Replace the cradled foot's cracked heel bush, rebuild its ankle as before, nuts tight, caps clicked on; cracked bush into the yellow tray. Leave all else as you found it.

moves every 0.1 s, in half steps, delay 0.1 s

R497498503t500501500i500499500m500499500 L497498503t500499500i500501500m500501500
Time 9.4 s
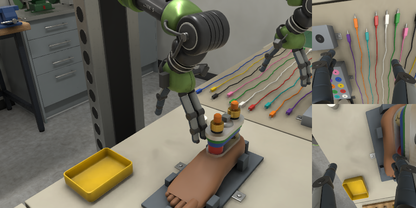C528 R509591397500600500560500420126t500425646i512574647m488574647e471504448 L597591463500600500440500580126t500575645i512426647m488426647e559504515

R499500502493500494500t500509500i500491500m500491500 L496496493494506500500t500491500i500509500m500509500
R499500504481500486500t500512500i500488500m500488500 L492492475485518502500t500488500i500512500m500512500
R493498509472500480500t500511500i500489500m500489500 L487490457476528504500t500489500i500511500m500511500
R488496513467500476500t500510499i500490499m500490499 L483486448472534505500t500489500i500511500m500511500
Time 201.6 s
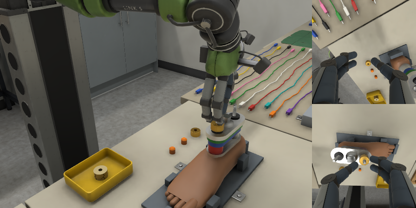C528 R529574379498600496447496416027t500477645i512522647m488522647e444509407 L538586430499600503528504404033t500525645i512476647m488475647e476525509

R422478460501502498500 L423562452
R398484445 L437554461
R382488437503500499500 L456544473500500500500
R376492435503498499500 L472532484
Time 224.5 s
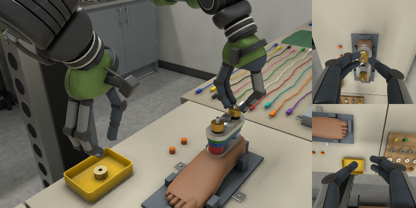C528 R475569349500600500446500416028t500477646i512522647m488523646e416520406 L542577392496600503575505434019t500520646i512484646m488484647e490516478

L498496504500370500500t500498500
L498496504500360500500
L500496504499356497500t500498499
L501498503501356498500
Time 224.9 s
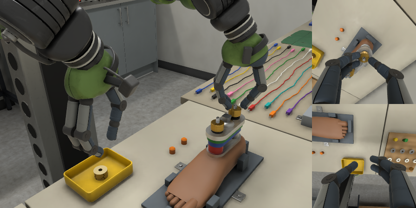C528 R475569349500600500446500416028t500477646i512522647m488523646e416520406 L541576392494600499600506505018t500518646i512483647m488484647e491512470

L501498503501356498500
L500498504501356498500
L497498505501356498500
L497496505502356501500
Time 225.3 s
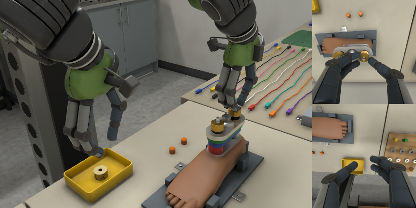C528 R475569349500600500446500416028t500477646i512522647m488523646e416520406 L541576392497600496562505578017t500518645i512483647m488484647e497502458

L497496505502358501500
L499496506502358501500
L497498505502358501500
L497496505500356500500
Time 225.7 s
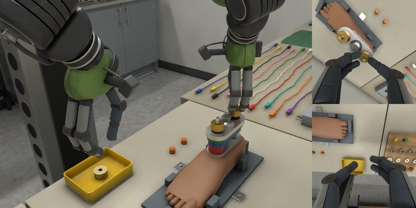C528 R475569349500600500446500416028t500477646i512522647m488523646e416520406 L541576392501600495485505599017t500518645i512483647m488484647e505490450

L497496505500356500500
L497496505499356502500
L497496505499356502500
L497498505499356502500
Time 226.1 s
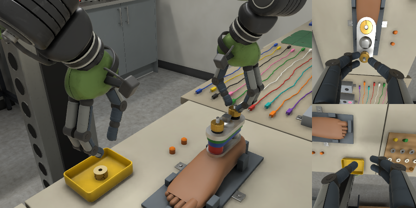C528 R475569349500600500446500416028t500477646i512522647m488523646e416520406 L541576392504600497416505554017t500518645i512483647m488484647e509492454

L496498503499358502500
L497498501499358502500
L497498501499356502500
L497498501499356502500t500499500i500502499m500502499
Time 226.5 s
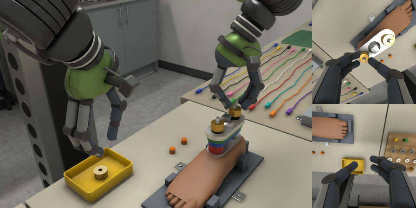C528 R475569349500600500446500416028t500477646i512522647m488523646e416520406 L541576391505600501403505475017t500518645i512483647m488484647e506503465

L499498502499356502500t500493498i500507498m500507498
L499498502497356501500t500499499i500502499m500502499
L501498503498356499500t500492497i500507498m500507498
L499498502498358499500t500502501i500498501m500498501
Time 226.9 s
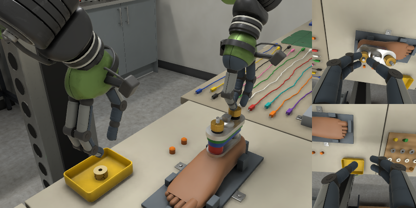C528 R475569349500600500446500416028t500477646i512522647m488523646e416520406 L541576392502600505455505411009t500514644i512487645m488488645e498512476

L499498502498358499500t500502502i500498501
L500502500498378499500
L500508500500422500500
L498514499
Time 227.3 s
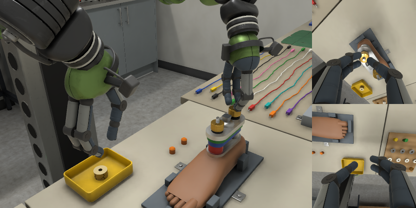C528 R475569349500600500446500416028t500477646i512522647m488523646e416520406 L541576391499600505524505403013t500516646i512486646m488486646e493516480

L499514502502490501500
L498516504
hold
Li500500501
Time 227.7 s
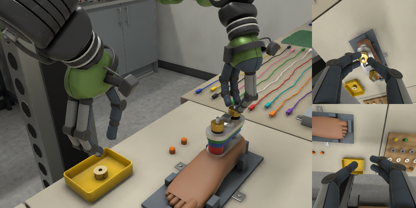C528 R475569350500600500446500416028t500477646i512522647m488523646e416519406 L542577391498600505528506404013t500516646i512486646m488485646e493515479

hold
hold
L496514503500544500500m500501501
L494514504500590500500
L495514504500626500500
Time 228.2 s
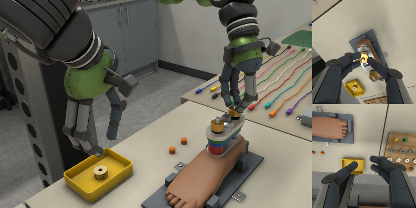C528 R475569349500600500446500416028t500477646i512522647m488523646e416519406 L541577391499600506518506402013t500516646i512486646m488486646e494515478

L495514504499640502500i500500502m500500502
L495514504499644502500i500499502
L495514504498646504500m500499502
L495516504498648504500
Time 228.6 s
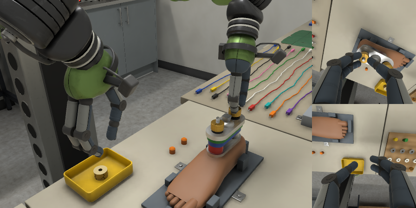C528 R475569349500600500446500416028t500477646i512522647m488523646e416519406 L541577392505600506444508418012t500516646i512487646m488487646e501510472

L495516504498648504500m500498502
L497516505500648504500t500499499i500497502
L496516507500646504500t500498499m500497502
L496516507502646505500i500496502m500496502
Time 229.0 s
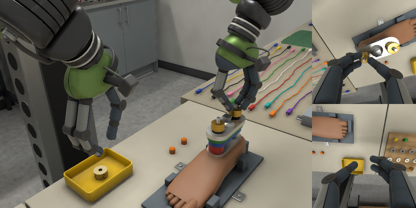C528 R475569350500600500446500416028t500477646i512522647m488523646e416519406 L541577392508600501401508487012t500517646i512488646m488488646e507500461

L494516508502646505500i500495502
L495516511503646504500m500495502
L495516511503646504500t500497500i500494503m500495503
L495514511503646504500m500494503
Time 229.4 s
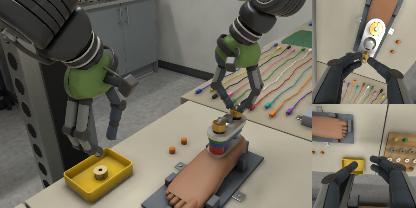C528 R475569349500600500446500416028t500477646i512522647m488523646e416519406 L542577391507600494424509564012t500516645i512487646m488488646e509490452

L496514512504646502500i500494503
L497516510504646502500i500493503m500493503
L498516508504646500500
L498516508504646500500
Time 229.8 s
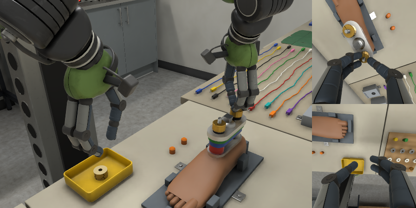C528 R475569349500600500446500416028t500477646i512522647m488523646e416519406 L542577392501600492497508600012t500516646i512487646m488487647e503494452

L497516505504646500500i500493503m500492503
L497516505504646500500m500492502
L497516505503646499500t500498500
L498516504504646497500t500499500i500493503m500499500
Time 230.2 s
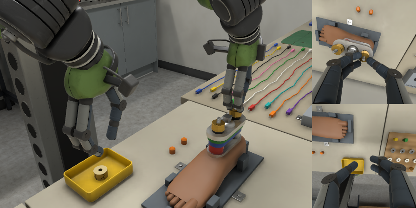C528 R475569349500600500446500416028t500477646i512522647m488523646e416519406 L542577392495600494572508569013t500514645i512486646m488482648e496504461

L498516504502646496500m500504498
L496516503501646498500t500501500
L496516507501646498500i500495502
L497516510501644498500t500502500
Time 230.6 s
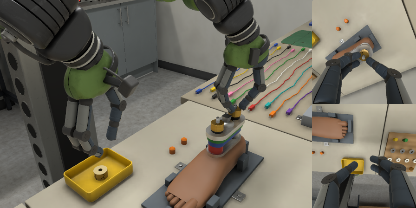C528 R475569349500600500446500416028t500477646i512522647m488523646e416519406 L542577391493600500599507492012t500514645i512484647m488484647e492512471

L497516510499638497500t500504500i500494502m500499500
L500506509498602495500
L500496509
L500494509497488496500i500495503
